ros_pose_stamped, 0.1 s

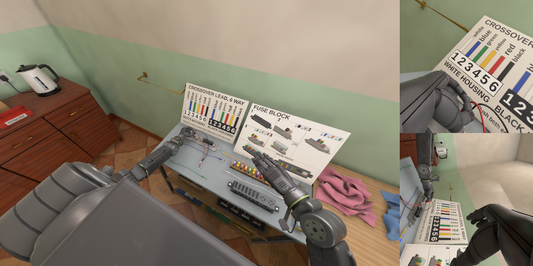R 418 -64 243, 73 27 -63, 11 86 49, 81, tips 13 -10 103, 18 89 104, 3 90 105, -11 90 102, -24 88 86. L 583 334 62, 75 -60 -28, -62 -78 0, 0, tips 15 -34 90, 16 -43 91, 5 -38 53, -9 -36 47, -18 -35 43. Base. Head 29 50. Camera 120 38 699, 56 31 -77, 48 -88 0
right_pose: {position: {x: 0.4181, y: -0.0641, z: 0.2432}, orientation: {x: 0.151, y: 0.891, z: 0.215, w: 0.371}}
right_gripper: {position: 0.0806}
right_thumb: {thumb_x: 0.0126, thumb_y: -0.0104, thumb_z: 0.1033}
right_index: {index_x: 0.0177, index_y: 0.0890, index_z: 0.1043}
right_middle: {middle_x: 0.0033, middle_y: 0.0897, middle_z: 0.1053}
right_ring: {ring_x: -0.0105, ring_y: 0.0899, ring_z: 0.1022}
right_little: {little_x: -0.0236, little_y: 0.0879, little_z: 0.0857}
left_pose: {position: {x: 0.5829, y: 0.3342, z: 0.0618}, orientation: {x: 0.756, y: -0.264, z: 0.566, w: 0.198}}
left_gripper: {position: 0.0000}
left_thumb: {thumb_x: 0.0149, thumb_y: -0.0342, thumb_z: 0.0900}
left_index: {index_x: 0.0160, index_y: -0.0432, index_z: 0.0912}
left_middle: {middle_x: 0.0054, middle_y: -0.0376, middle_z: 0.0527}
left_ring: {ring_x: -0.0089, ring_y: -0.0357, ring_z: 0.0470}
left_little: {little_x: -0.0184, little_y: -0.0351, little_z: 0.0429}
base: {forward: 0.0000, left: 0.0000, turn_left: 0.000}
head: {pan: 0.504, tilt: 0.873}

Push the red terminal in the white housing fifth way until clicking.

right_pose: {position: {x: 0.4179, y: -0.0643, z: 0.2432}, orientation: {x: 0.151, y: 0.891, z: 0.215, w: 0.371}}
right_thumb: {thumb_x: 0.0125, thumb_y: -0.0103, thumb_z: 0.1033}
right_index: {index_x: 0.0178, index_y: 0.0890, index_z: 0.1043}
left_pose: {position: {x: 0.5831, y: 0.3341, z: 0.0652}, orientation: {x: 0.755, y: -0.263, z: 0.567, w: 0.198}}
left_thumb: {thumb_x: 0.0168, thumb_y: -0.0463, thumb_z: 0.0825}
left_index: {index_x: 0.0189, index_y: -0.0318, index_z: 0.0830}
left_middle: {middle_x: 0.0054, middle_y: -0.0376, middle_z: 0.0526}
left_ring: {ring_x: -0.0091, ring_y: -0.0359, ring_z: 0.0466}
left_little: {little_x: -0.0180, little_y: -0.0344, little_z: 0.0429}
base: {forward: 0.0000, left: -0.0001, turn_left: 0.000}
head: {pan: 0.503, tilt: 0.873}
